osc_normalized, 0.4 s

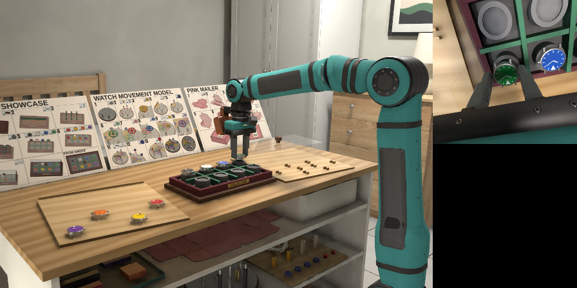R 621 -231 84, 0 1 -100, 42 91 0, 43. Base. Camera 47 1175 485, 42 -88 -23, -90 -43 1

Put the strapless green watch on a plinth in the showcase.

[0.001, 0.011, -0.009, 0.000, 0.000, 0.000, 0.28, 0.000, 0.000, 0.000]
